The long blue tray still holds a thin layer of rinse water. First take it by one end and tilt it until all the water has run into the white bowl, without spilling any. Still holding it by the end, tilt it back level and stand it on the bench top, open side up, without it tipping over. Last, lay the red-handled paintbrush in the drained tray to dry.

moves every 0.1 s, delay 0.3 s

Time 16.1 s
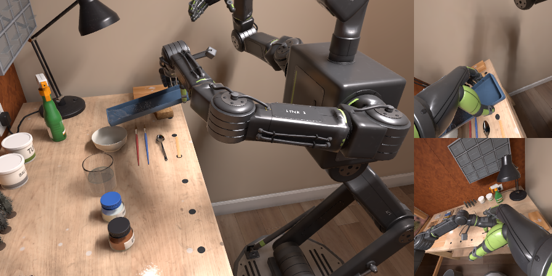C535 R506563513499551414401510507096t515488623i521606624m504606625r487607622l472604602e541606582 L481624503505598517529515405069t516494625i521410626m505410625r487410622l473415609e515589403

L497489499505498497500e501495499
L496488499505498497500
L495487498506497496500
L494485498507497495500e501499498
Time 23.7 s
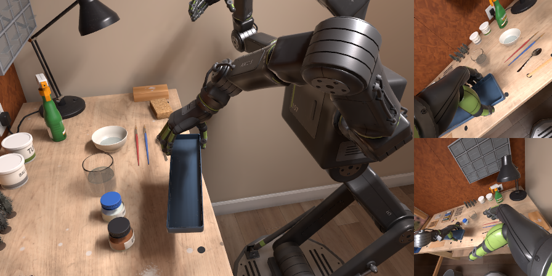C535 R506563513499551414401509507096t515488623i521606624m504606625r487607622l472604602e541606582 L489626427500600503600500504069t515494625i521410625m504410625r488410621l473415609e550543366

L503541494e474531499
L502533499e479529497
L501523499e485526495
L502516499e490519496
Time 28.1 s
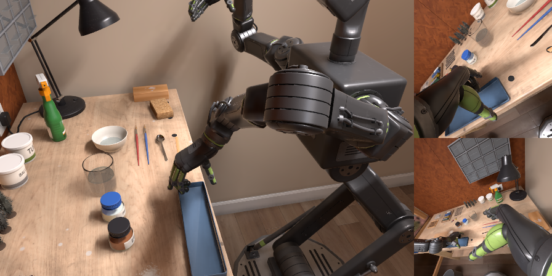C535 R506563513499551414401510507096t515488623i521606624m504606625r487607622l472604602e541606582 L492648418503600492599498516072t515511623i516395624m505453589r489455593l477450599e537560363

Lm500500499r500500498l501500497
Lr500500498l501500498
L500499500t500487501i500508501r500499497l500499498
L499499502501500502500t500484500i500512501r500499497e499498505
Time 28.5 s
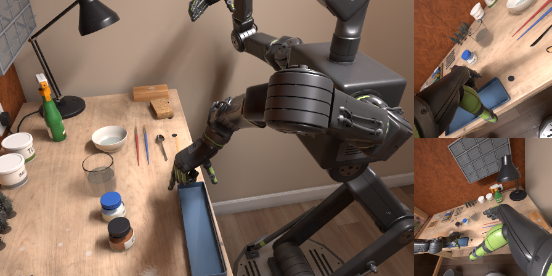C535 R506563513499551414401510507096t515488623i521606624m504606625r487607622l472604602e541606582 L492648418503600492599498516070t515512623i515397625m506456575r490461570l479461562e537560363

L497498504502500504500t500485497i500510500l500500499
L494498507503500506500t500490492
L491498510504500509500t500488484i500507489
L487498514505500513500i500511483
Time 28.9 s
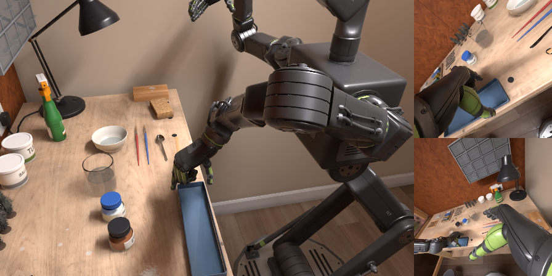C535 R506563513499551414401510507096t515488623i521606624m504606625r487607622l472604602e541606582 L491648419501600492599500516051t516498624i515408627m506456575r490460567l479461560e536559364

L484498518506500515500t501489490i501510483
L482497520507500515500t501489496i501509491
L480497522508500515500t501492499i502510498e486515511
L475498527507500515500t500497500i501507500e483515518
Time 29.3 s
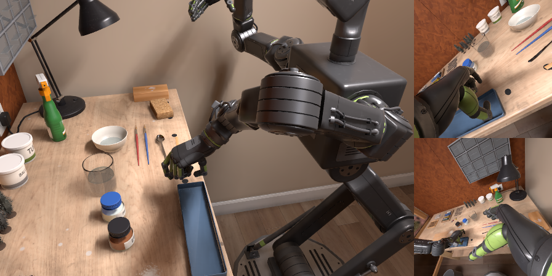C535 R506563513499551414401510507096t515488623i521606624m504606625r487607622l472604602e541606582 L484647426483598500597517516029t516483608i515422610m506456575r490460566l479461560e532563367

L470497531506499511500i501505500e481524518
L467495534504499503500t500501500i500504500e481532515
L466495533501500495500i500503500e484524520
L469496529499500488500t500497500
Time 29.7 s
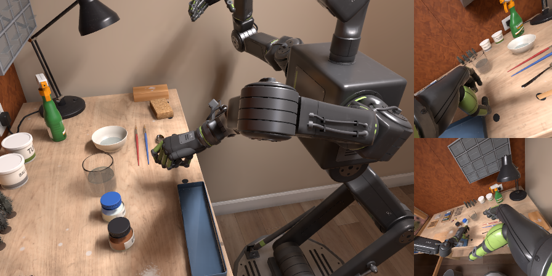C535 R506563513499551414401510507096t515488623i521606624m504606625r487607622l472604602e541606582 L472646439464593510592534519017t517476607i517431608m506456575r490460566l479461560e525572373

L472495527497500484500t500499499i500502499
L476495524496500484500t500499500i500501500
L478495523497500484500t500499499i500502499e491512536
L478496521497500484500t501496499i501504499m500500497r500500498l500500498e491521537
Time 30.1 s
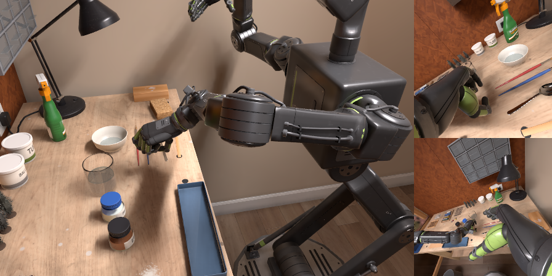C535 R506563513499551414401510507096t515488623i521606624m504606625r487607622l472604602e541606582 L460645451476597509595522520015t517475607i517433608m506456574r490460566l479461560e521578381

L481500518497500486500t501498500i500499500m500500499r500500499l500499500e493525538
L487509512498500491500t500499501m500500501r500500501l500500501e495526530
L493516507499500495500m500500502r500500501l500500501e497525520
L498514502500500498500e498518510
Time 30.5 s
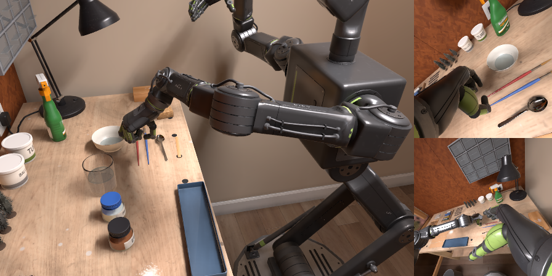C535 R506563513499551414401510507096t515488623i521606624m504606625r487607622l472604602e541606582 L450644461501600503598498520011t517473606i518436607m506456573r490460565l479461559e517583397

L501509499e499511503
L501503498e500506500
hold
hold
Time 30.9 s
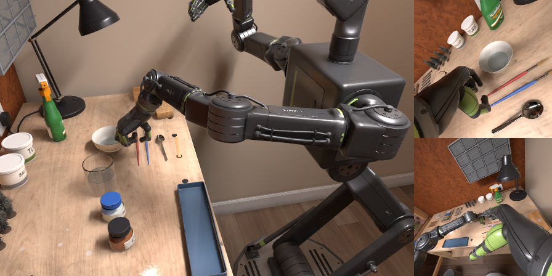C535 R506563513499551414401510507096t515488623i521606624m504606625r487607622l472604602e541606582 L448651464509600502598491520012t517473607i517433607m506456574r490460566l478461560e515593406

hold
hold
L501502500
L500506501e500510504
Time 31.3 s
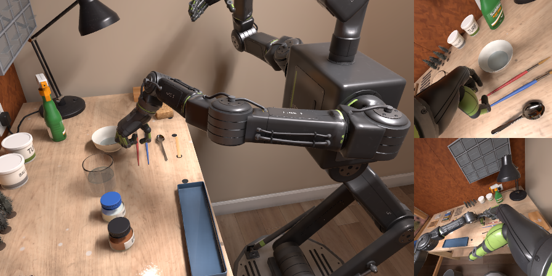C535 R506563513499551414401510507096t515488623i521606624m504606625r487607622l472604602e541606582 L448651464509600502598491520012t517473607i517433607m506456574r490460566l478461560e515594406

L500513502e499517506
L499518501500499500500e501521506
L500518501e501521506
L501516500
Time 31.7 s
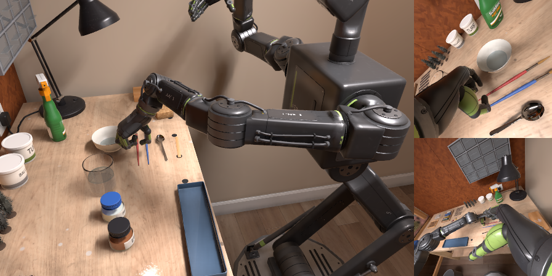C535 R506563513499551414401510507096t515488623i521606624m504606625r487607622l472604602e541606582 L448653464509600502598491520012t517473607i517433607m506456574r490460566l478461560e515596406

L501511500
L502507499
L502503499
hold
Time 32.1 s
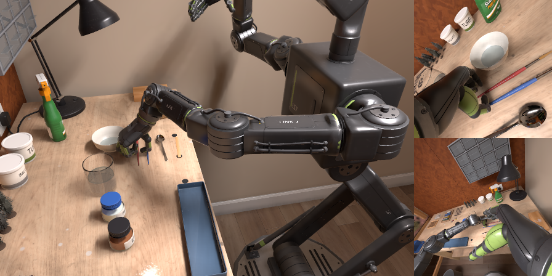C535 R506563513499551414401510507096t515488623i521606624m504606625r487607622l472604602e541606582 L447662465509600502597491521012t517473607i517433607m506456574r490460566l478461560e515604408

hold
Lt500495500i500504501
hold
Li500504501
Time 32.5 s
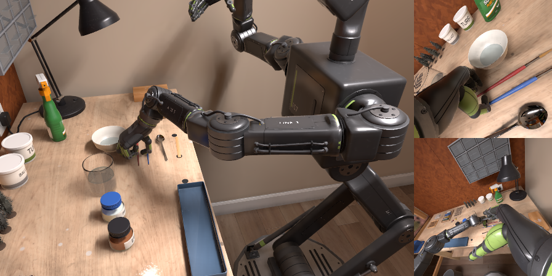C535 R506563513499551414401510507096t515488623i521606624m504606625r487607622l472604602e541606582 L447662465508600502597491521012t517473607i518434607m506456574r490460566l478461560e515605408

Lt500498500i500504501
Li500504501
Lt500499500i500505501
Lt500498499i500505500
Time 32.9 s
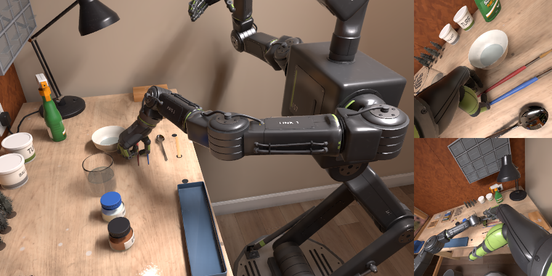C535 R506563513499551414401510507096t515488623i521606624m504606625r487607622l472604602e541606582 L447662465508600502597492521006t517468607i518437607m506456574r490460566l478461560e515605408

Lt500497500i500505500
Lt500497500i500505500
Lt500497500i500504500
Lt500497500i500504501
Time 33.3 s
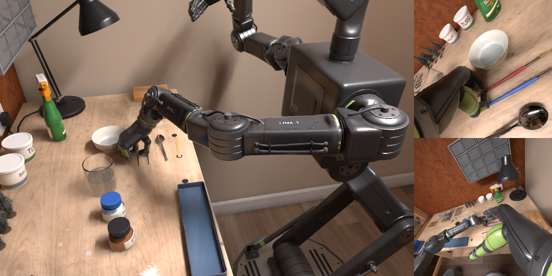C535 R506563513499551414401510507096t515488623i521606624m504606625r487607622l472604602e541606582 L447662465508600502597491521001t517466606i518443608m506456574r490460566l478461560e515605408

Lt500497500
Lt500501499i500501500
Lt501498497i501503497m500500498r500500498l501500498
Lm500500497r500500497
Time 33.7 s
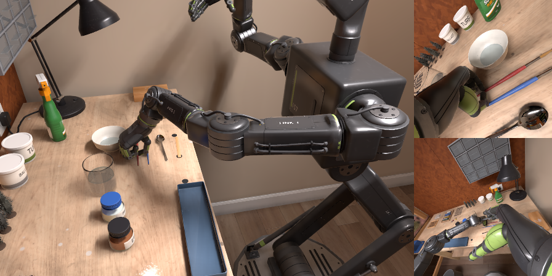C535 R506563513499551414401510506096t515488623i521606624m504606625r487607622l472604602e541606582 L447662465508600502597491521000t517463607i519447608m506456574r490460566l478461560e515605408

Lt501496498i501504498m500500497r500500497l501500497
Li500503499m500500497r500500497
Lm500500497r500500497l500500498
Lm500500497r500500497l500500498
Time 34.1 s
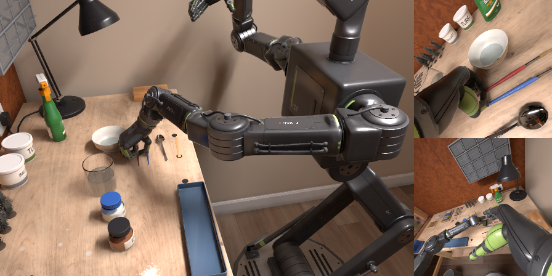C535 R506563513499551414401510507096t515488623i521606624m504606625r487607622l472604602e541606582 L447663465509600502597491521000t518464606i519448607m506456572r490460564l479461558e515605408

L501499499t500495498m500500497r500500497l500499498
L501495499
L501491499m500500497r500499498l500499498
L501488499
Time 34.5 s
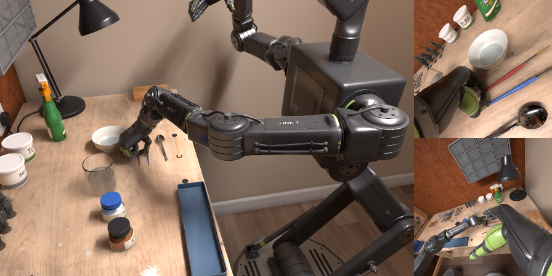C535 R506563513499551414401510507096t515488623i521606624m504606625r487607622l472604602e541606582 L447663465509600502597491521000t518464606i519448607m507456569r490460560l479461555e515605408

L501487499
L501485499i501504498m500499499r500499499l500499499
L501483499
L501484499
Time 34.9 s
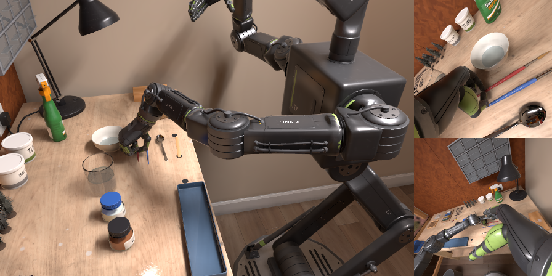C535 R506563513499551414401510507096t515488623i521606624m504606625r487607622l472604602e541606582 L447659465509600502597491521000t518463606i519448608m507456565r490459558l478459553e515604408

L502487499
L502492499
hold
hold
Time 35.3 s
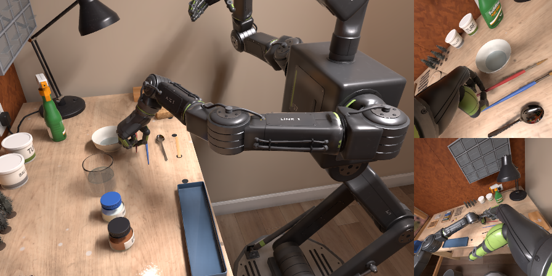C535 R506563513499551414401510507096t515488623i521606624m504606625r487607622l472604602e541606582 L447653465509600502597491521000t518463606i519448608m507455565r490459558l478459552e515600407

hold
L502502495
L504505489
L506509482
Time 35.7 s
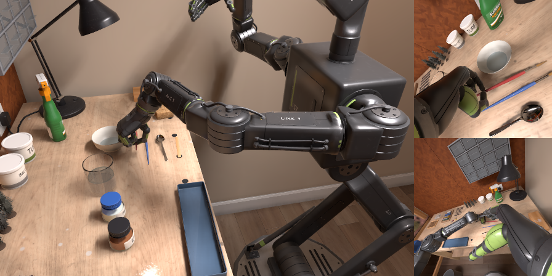C535 R506563513499551414401510507096t515488623i521606624m504606625r487607622l472604602e541606582 L447652465509600502597491521000t518463606i519448608m507455565r490459558l478459552e515600407

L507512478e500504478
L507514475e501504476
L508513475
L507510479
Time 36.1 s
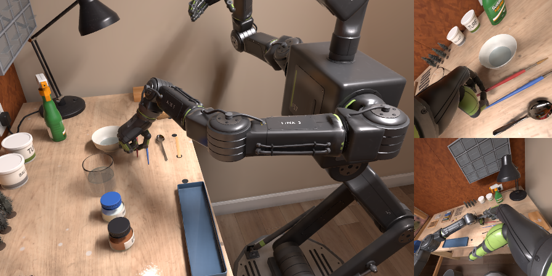C535 R506563513499551414401510506096t515488623i521606624m504606625r487607622l472604602e541606582 L449655459509600502597491521000t518463606i519448608m507455565r490459558l478459552e515601402

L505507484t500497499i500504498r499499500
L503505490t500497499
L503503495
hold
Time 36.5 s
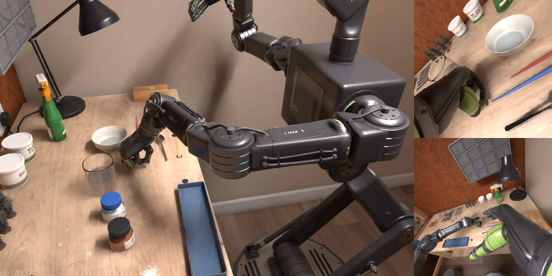C535 R506563513499551414401510507096t515488623i521606624m504606625r487607622l472604602e541606582 L451661449509600502597491521000t518461605i520450607m507455565r490458557l478459552e516604390

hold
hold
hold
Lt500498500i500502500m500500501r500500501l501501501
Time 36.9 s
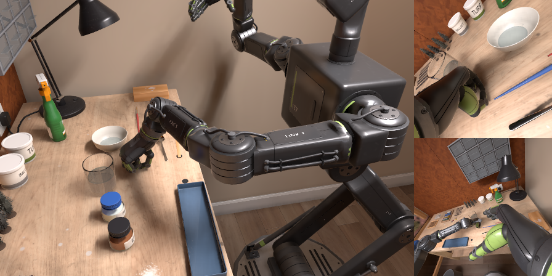C535 R506563513499551414401510507096t515488623i521606624m504606625r487607622l472604602e541606582 L451662448509600502597491521000t517461605i519450607m507455565r490458558l478459552e516604388

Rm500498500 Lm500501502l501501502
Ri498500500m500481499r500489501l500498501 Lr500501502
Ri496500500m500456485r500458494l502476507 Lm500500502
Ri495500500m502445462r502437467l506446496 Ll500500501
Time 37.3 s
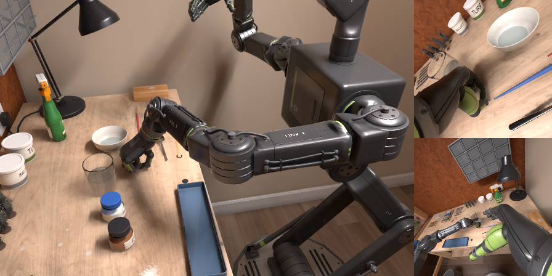C535 R506563513499551414401510506096t515488623i521606624m504606625r487607622l472604602e541606582 L451662448509600502597491521000t517461606i519450608m507456565r490458558l479459553e516604388

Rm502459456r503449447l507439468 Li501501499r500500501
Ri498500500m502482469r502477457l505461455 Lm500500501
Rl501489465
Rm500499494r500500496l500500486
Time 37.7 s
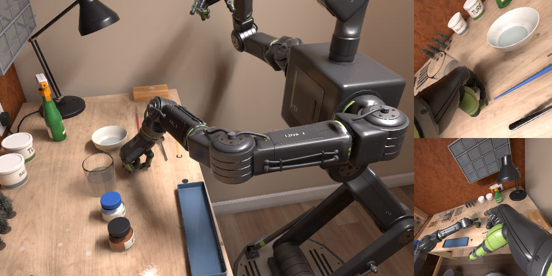C535 R506563513499551414401510507076t515488623i517605624m505553599r488550603l476562606e541606582 L451662448509600502597491521000t517461606i519450608m507456567r490459560l479460554e516604388

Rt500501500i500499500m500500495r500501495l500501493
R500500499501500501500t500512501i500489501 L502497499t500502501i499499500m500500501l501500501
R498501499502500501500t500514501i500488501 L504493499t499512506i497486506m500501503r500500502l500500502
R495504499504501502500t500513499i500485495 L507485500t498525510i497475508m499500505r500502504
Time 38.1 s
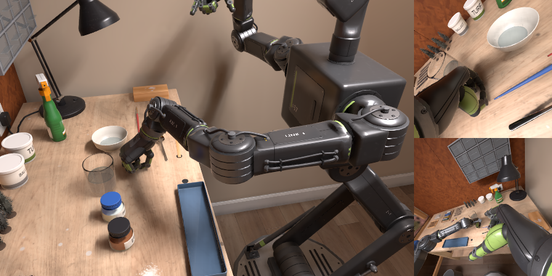C535 R506563513499551414401510507071t515488623i516605624m506543576r490540569l478538562e541606582 L451662448509600502597491521000t517461606i520449608m507456568r490459560l478460555e516604388

R491506499507501504500t500511493i500486488 L510476502t498526507i497476507m500500502l500500502
R486510498510501506500t500513485i500487483 L514468499t497517503i498479503m500500504r500501503l500500502
R482513498512502507500t501511485i501490488 L518461495499501501500t498508500
R479515498514502508500t501511489i501490494 L520460486498502502500t499503500i499494500m500500502e505477482
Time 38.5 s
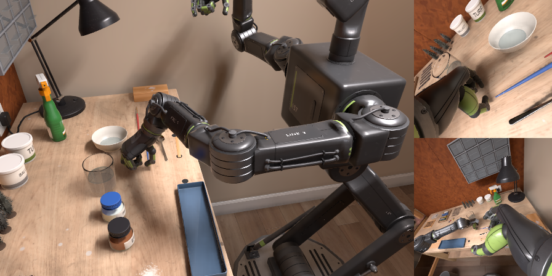C535 R504565513497555417401507508047t515503623i516588622m506543574r490540566l478539559e541606582 L453658448509600502597491521019t516478614i517431615m506456572r490460563l478460556e516603387

R478516498515502509500t501510495i501490499 L521463474497502503500r500499501e509477473
R478517498515502509500i501495500 L520469463496503504500t501501500l501501501e514481464
R478517497515502509500t500503499i500495500 L519476457495504504500e518486460
R477517497515503509500 L518479455495504505500t501500500e521487460
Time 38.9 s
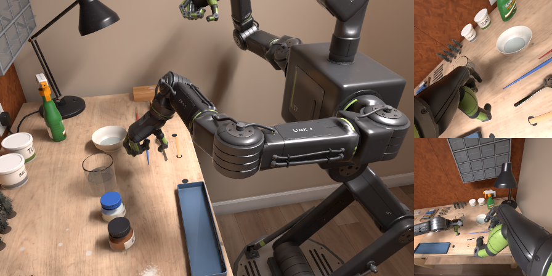C535 R495572514489570429401494510025t516518608i517573608m506543574r490540566l478539559e543604583 L461642444506600500598494519039t514490615i515416617m506457574r490460565l478460558e518594381

R477517498515503509500i500498500 L517481455495504505500
R477517498515502510500t501503500 L517481455495504505500
R477517498515502510500 L517481455495504505500
R477518498515503509500t500500501i500499500 L517481454495504505500
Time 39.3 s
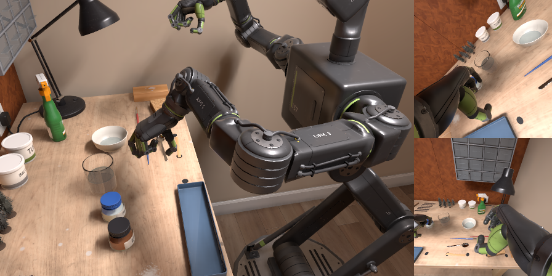C535 R484581514477582448403479510017t516523606i517567608m506543574r490540566l478539559e545602584 L468631426498600493599503514039t515491615i515416617m506456574r490459566l479461559e525587364

R477519498515502508500t500501500i501497499m500500499r500500499 L517482454495504505500e536495466
R475523498516501508500i500499500m500500501r500499500 L517482455495504505500e539495468
R472527498516501507500t500503499i500498499m500501500r500500499 L518481455495504505500e542497470
R471531498516500503500t500501500i499501500m500500501r500500501 L518481455495504505500
